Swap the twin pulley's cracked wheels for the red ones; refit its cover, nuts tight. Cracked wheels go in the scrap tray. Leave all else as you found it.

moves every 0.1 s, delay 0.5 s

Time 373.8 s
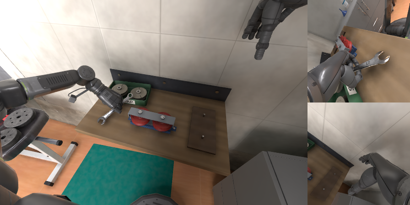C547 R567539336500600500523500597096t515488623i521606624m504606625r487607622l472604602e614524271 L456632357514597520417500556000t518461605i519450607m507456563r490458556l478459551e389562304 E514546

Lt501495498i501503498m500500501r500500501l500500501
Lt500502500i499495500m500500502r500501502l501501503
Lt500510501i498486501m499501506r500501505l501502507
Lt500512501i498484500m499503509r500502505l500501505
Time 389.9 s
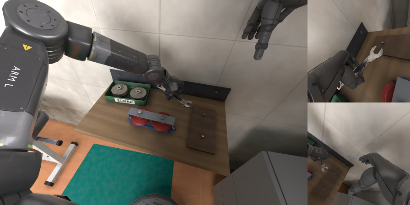C547 R567539336500600500523500597096t515488623i521606624m504606625r487607622l472604602e613524271 L526615364502600501420502440006t519469607i518441607m506455563r490457556l478458551e439528324 E514546

Re512507489 L505526518502478500500e536531506
L505530520501481500500e532542505
L503531518501484500500e531543503
L501527513501490499500e525536501
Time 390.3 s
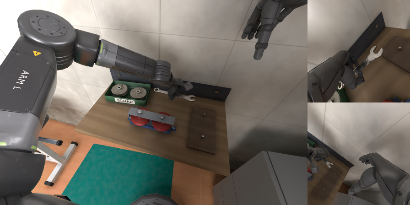C547 R567539336500600500523500597096t515488623i521606624m504606625r487607622l472604602e614524271 L528617368502600503448503415006t519469607i518441607m506455563r490457556l478458551e441534326 E514546

L501523507e518530499
L499516503
L498512501
L499507500
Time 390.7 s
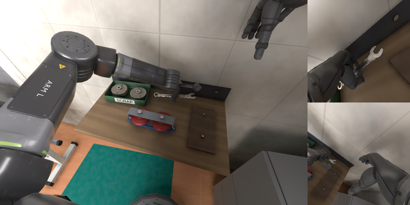C547 R567539336500600500523500597096t515488623i521606624m504606625r487607622l472604602e613524271 L530627376501600504474505404006t519469607i518441607m506455563r490457556l478458551e449545328 E514546

hold
hold
L498503499
hold
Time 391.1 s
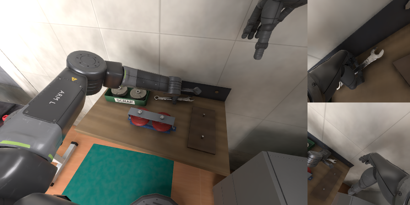C547 R567539335500600500523500597096t515488623i521606624m504606625r487607622l472604602e613524271 L531635379501600505480505402006t519469607i518441607m506455563r490457556l478458551e452556328 E514546

Lt501498499i501504498
Lt500499500i500501500
Lt500501500i500499500
Lt500502500i500499500
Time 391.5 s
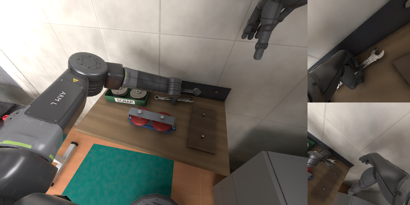C547 R567539336500600500523500597096t515488623i521606624m504606625r487607622l472604602e613524271 L531636379501600506480506402006t519469607i518441607m506455563r490457556l478458551e452557329 E514546

Lt500503500i500499499
Lt500504501i500498499
Lt499506501i499494500m500501503r500501502l500501502
Lt499507502m500501507r501503504l500501503
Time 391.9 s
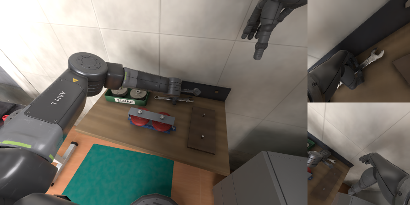C547 R567539336500600500523500597096t515488623i521606624m504606625r487607622l472604602e613524271 L531636379501600506480506402006t519468607i518439607m506455563r490457556l478458551e452557329 E514546

Lt498506501m500502507r500502506l501502505
Li500499501m500500506r500501504l501501503
Lt499504501m500500505l501502504
Lt499503501r500500502
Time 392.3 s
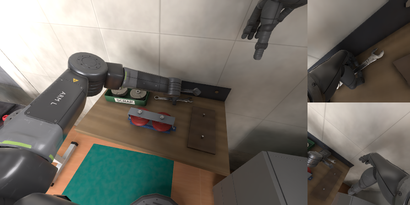C547 R567539336500600500523500597096t515488623i521606624m504606625r487607622l472604602e613524271 L531636379501600506480506402009t519470606i518437606m506455563r490457556l478458551e452557329 E514546

Lt499502501r500500502l501501503
Lr500500502l500500502
L498500498r500500502
L498494499t500501501r500500502l500500501
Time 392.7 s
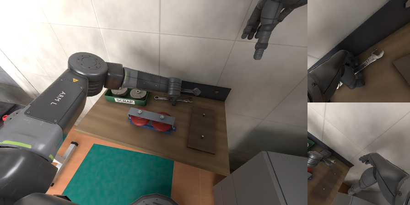C547 R567539336500600500523500597096t515488623i521606624m504606625r487607622l472604602e613524271 L531636379501600506480506402016t517475606i517433608m506457571r490460562l478460556e452557329 E514546

L498484499
L498470498t501498500
L497459494
L494453486t501498500e501470499
L492451479e498465497
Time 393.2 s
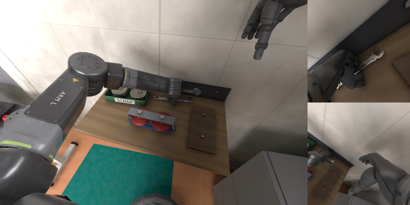C547 R567539336500600500523500597096t515488623i521606624m504606625r487607622l472604602e613524271 L531635379501600505480505402017t516476606i517433608m506457574r490460565l478461559e452557329 E514546

Re512505489 L491452476t500499500e499467496
L492456477e500470495
L493470482
L495480489
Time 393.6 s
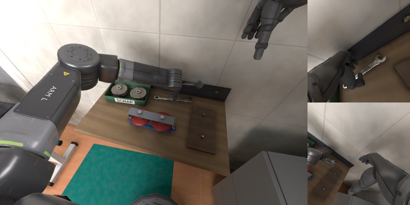C547 R567539335500600500523500597096t515488623i521606624m504606625r487607622l472604602e613524271 L530623377502600506480506402015t517475607i517433608m506457574r490460566l479461560e449552329 E514546

L497490495
hold
L498501499
hold
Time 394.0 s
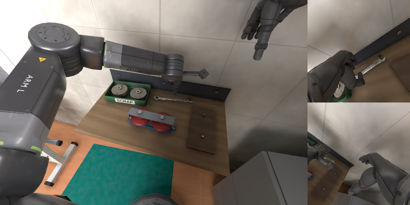C547 R567539336500600500523500597096t515488623i521606624m504606625r487607622l472604602e614524271 L528605369502600506480506402014t517474607i517433608m506457574r490460566l479461560e443539327 E514546

hold
hold
hold
hold
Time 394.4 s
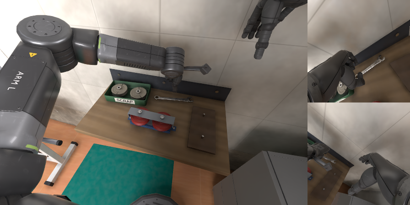C547 R567538336500600500523500597096t515488623i521606624m504606625r487607622l472604602e613524271 L527601367501600506479506402014t517474607i517433608m506457574r490460566l479461560e441535326 E514546

hold
hold
hold
hold
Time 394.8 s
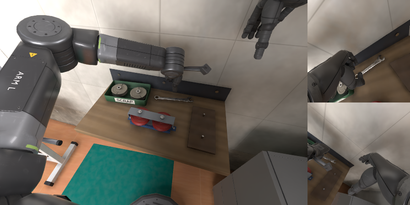C547 R567538336500600500523500597096t515488623i521606624m504606625r487607622l472604602e613524271 L527601367501600506479506402014t517474607i517433608m506457574r490460566l479461560e441536326 E514546

hold
hold
